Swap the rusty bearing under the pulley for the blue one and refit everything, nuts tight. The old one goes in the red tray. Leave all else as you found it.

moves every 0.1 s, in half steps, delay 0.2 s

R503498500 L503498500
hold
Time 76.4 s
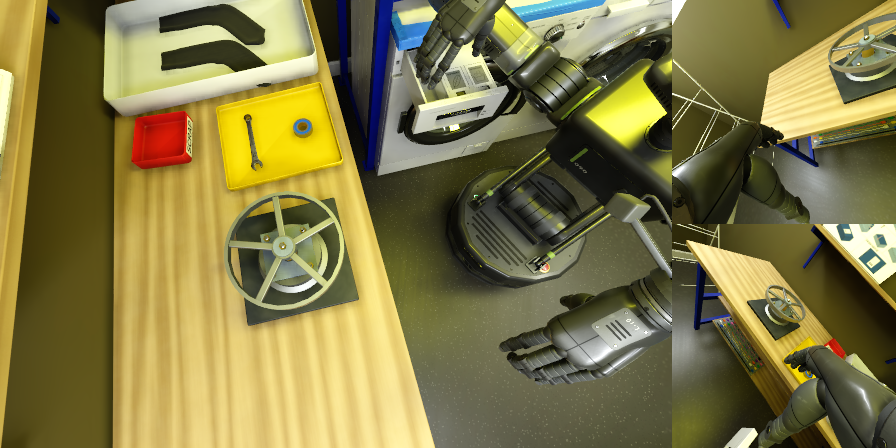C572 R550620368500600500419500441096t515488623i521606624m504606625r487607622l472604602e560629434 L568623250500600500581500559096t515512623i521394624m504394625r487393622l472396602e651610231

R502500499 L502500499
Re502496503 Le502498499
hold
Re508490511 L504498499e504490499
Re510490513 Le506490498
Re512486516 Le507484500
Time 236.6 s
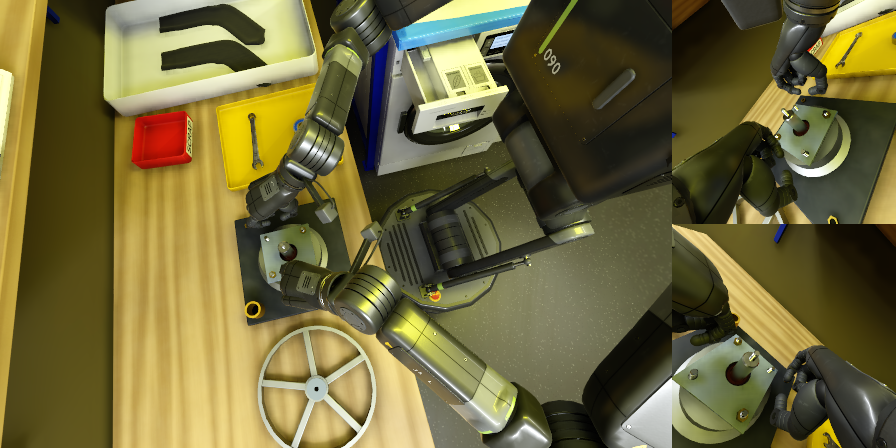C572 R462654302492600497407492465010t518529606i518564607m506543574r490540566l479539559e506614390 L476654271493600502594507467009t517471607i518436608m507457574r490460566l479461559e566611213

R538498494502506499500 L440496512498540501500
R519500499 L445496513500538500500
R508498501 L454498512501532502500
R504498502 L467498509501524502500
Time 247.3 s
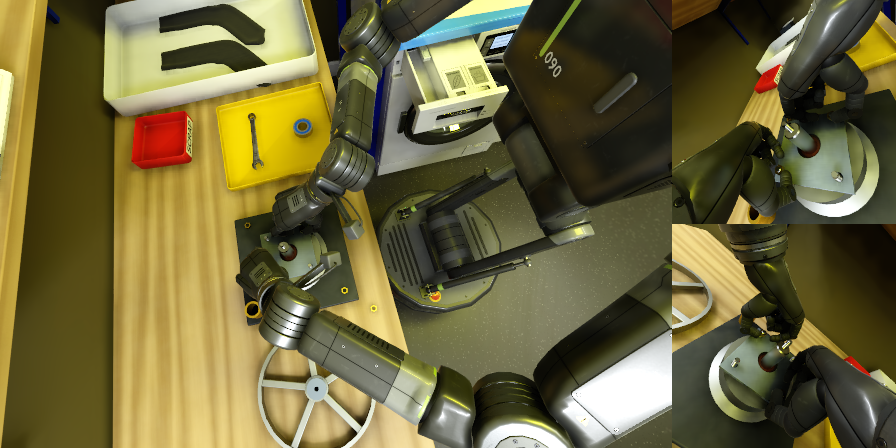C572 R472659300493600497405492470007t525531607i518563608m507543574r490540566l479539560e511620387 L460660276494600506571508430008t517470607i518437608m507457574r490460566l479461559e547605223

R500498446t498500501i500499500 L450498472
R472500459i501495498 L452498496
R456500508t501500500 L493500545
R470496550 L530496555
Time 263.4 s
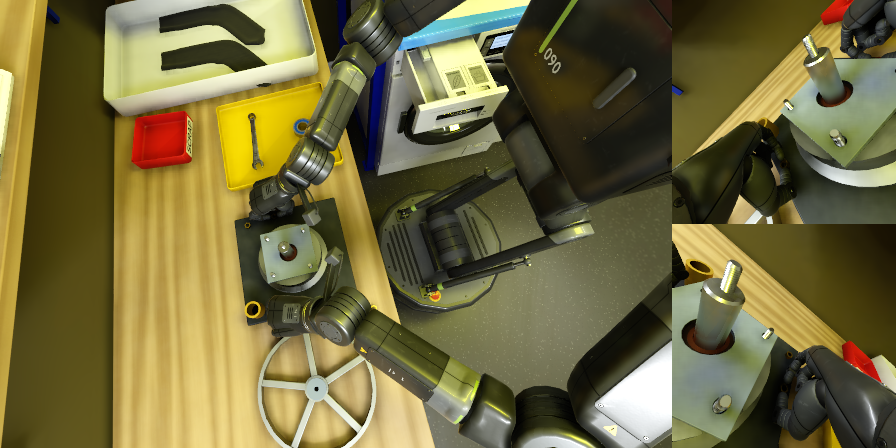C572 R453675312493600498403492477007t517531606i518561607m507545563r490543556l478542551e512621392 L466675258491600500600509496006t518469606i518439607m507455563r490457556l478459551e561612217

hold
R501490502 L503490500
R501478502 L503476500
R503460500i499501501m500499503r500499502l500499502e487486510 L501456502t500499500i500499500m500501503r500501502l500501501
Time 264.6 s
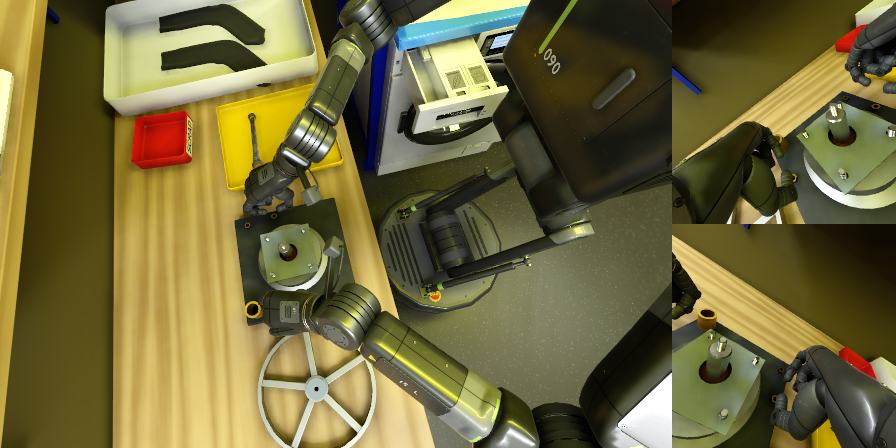C572 R457659309496598483403492478009t517530606i518564608m506543573r490541564l478540558e511618397 L468659263489598516599510506009t518471607i518436608m506457573r490460564l478461557e563609213

R525488484469498495500 L511488524531486505500l500500502e522512499
R520490487475498496500 L510490520525488504500
R513492490483498497500l501500500 L506492515517492503500l500500501
R508496494489500498500 L506496511510494500500
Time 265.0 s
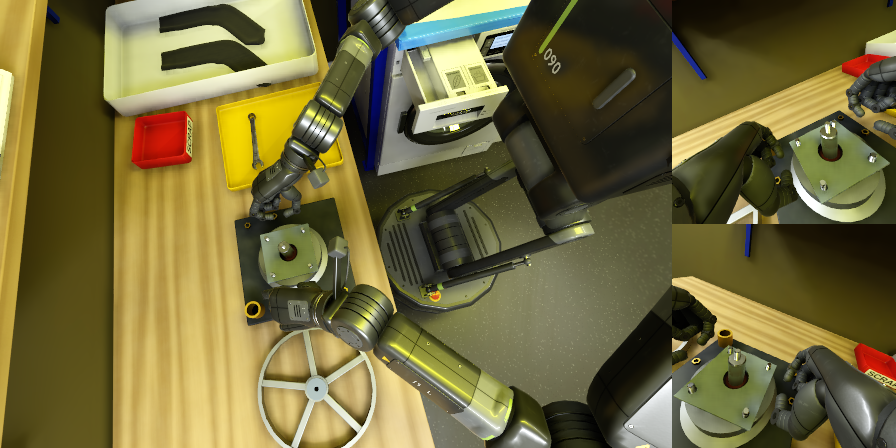C572 R462656305500593462403490478009t517530606i518564608m506543574r490540566l478539559e515621402 L470656268483592535598511518009t518471607i518436608m506457574r490460566l479461559e568612213

R505496496494500499500
hold
hold
hold
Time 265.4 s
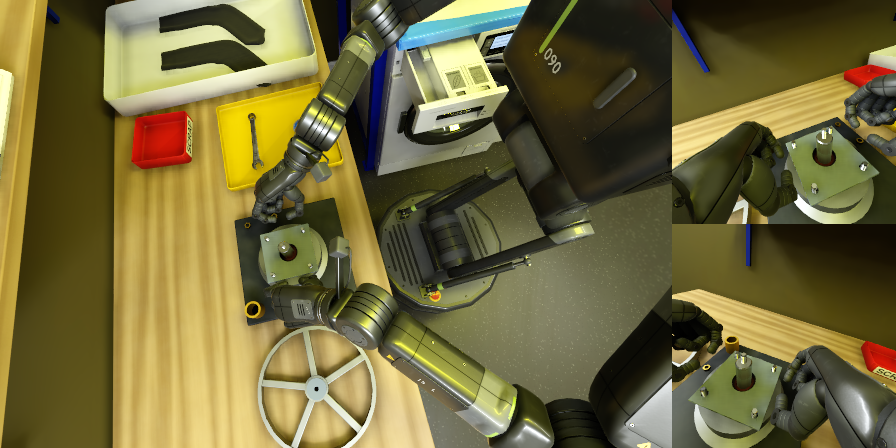C572 R463656303501590456403490478009t517530606i518564608m506543574r490540566l479539559e517623403 L470655270482590540597510522009t518471607i518436608m506457574r490460566l479461559e570613213

hold
hold
R502498503
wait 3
R503510500t500505500i500495500 L501508502t500495500i501505500
R504522499 L502522503
R504536499i501495500 L502536506i501506500
R503540498i501495500 L500542507t500498500i500504500
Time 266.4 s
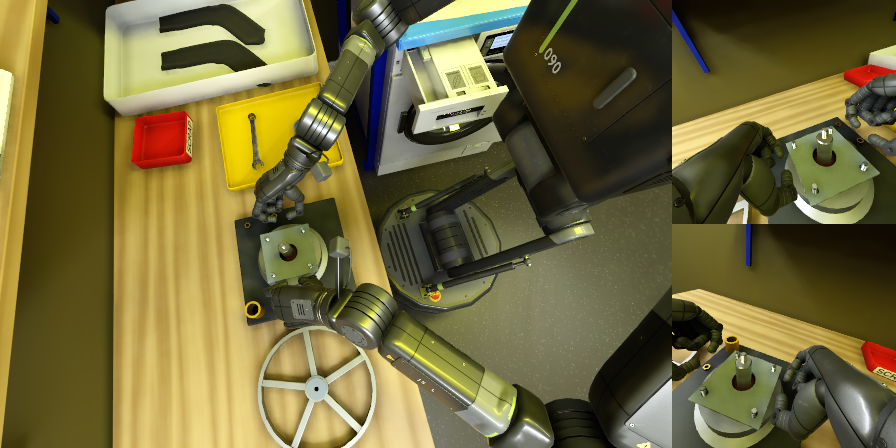C572 R463656303501590456403490478008t517531606i518563608m506543574r490540566l479539559e517623403 L470656270482590540597510522008t518470607i518437608m506457574r490460566l479461559e570613213

R504532495t500501500 L499532508
R504520489t500502500i500498500 L498518511t500498500
R505506486t500503500e496502488 L497506517t500497500
R505500484t500500499i500498499 L499502518t500501499i500502499
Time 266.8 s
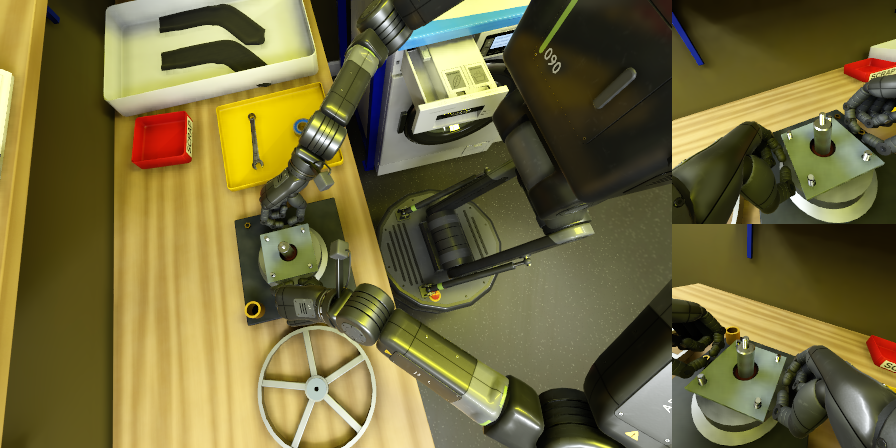C572 R463664302501590456403490477000t517535606i519557608m506543574r490540566l479539559e520625402 L470664271482590540597510522000t518465607i518443608m506457574r490460566l479461559e570617216

R504498489t501502499i501495498m500500498r500500499l500500499 L500500513t500498498i501505497m500500499r500500498l500500499
Rt501506497i501492496m500500497r500500497l500500497 Lt501495497i502508496m500500497r500500497l501500497
Rt502508496i502492495m500500497 Lt502492496i502509495r500500497
Ri501494497m500500497r500500497l501501497 L502496513501502502500m500500497r500500497l501499497
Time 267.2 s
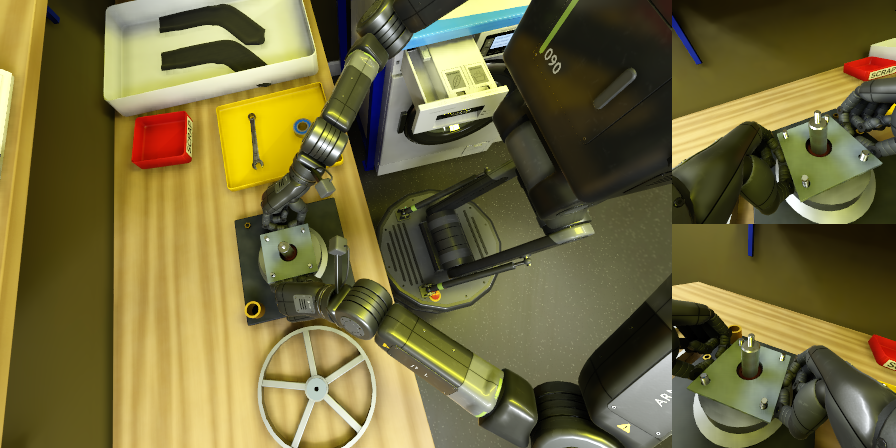C572 R464665301501590456403490478000t517537605i519555607m506543574r490540566l479539559e519626400 L469665273481590539597510523000t517463606i519444608m506457574r490460566l479461559e569618217

Rt501503499i501497499m500500497r500500497 Lt501496498i501504498m500500497r500500497
Rt501502500i500499500m500500497l501501498 Lt500497499i500503499m500500497r500500497l501499498
R508488491t501500501i500501501m500500497r500500497l500500498 L502488513t500500501i499501500m500500497r500500497l500500498
R508476491t500499501i499501501m500500497l500500498 L502476513t500501501i499500500m500500497l500500498
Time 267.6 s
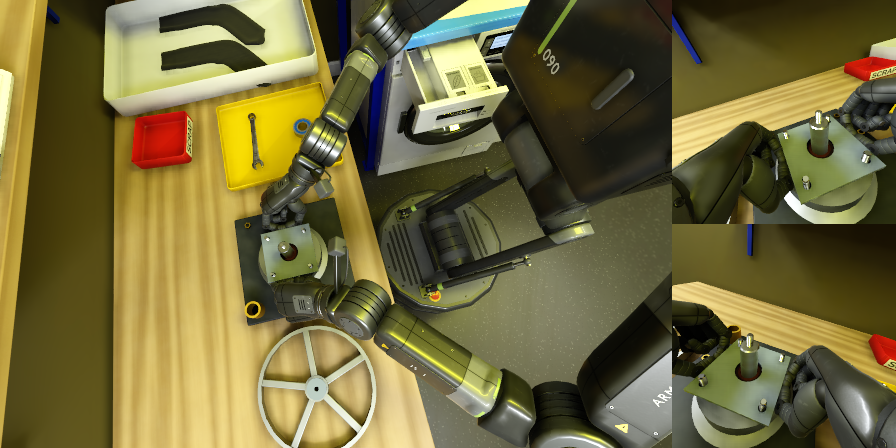C572 R463665301501590456403490478000t518540604i520551605m507543569r490540561l479540555e519626400 L469665272481590540597510523000t518460604i520448606m507456570r490460562l479460555e569618217

R507458490t500498501i499501501m500501498r500501499l500501499 L502462513i500499500m500500497r500499498l500499498
R506446491m500501500r499502500 L502446513t501502501i500499501m500499499l500499500
R506432491i500501501m500500502r499501501l500500502 L501432512m500500501r499499501e485476486
R506420491t501498501m500500503r500500502 L500418513i500499501m500500503l500500502e483470483
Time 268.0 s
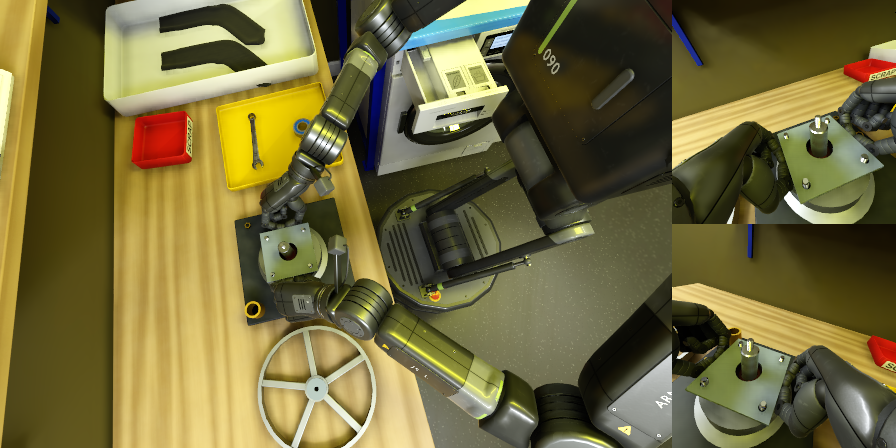C572 R463662301501590456403490478000t517540605i519553606m507544565r490540559l479540553e518625400 L469662273481590540597510523000t517460604i519447606m507456566r490459559l479460553e569617217

R506422491i500501501m500500503r500500502l500499502 L501424512t501502501m500500503r500500503l500501502e483472487
R506436491m500500503r500500502l501499502 L502438513m500500503l500501502
R508458491i500501500r500500502 L502460513r500500502l501501502
R507474492m500500502l500500502 L501474514m500500502
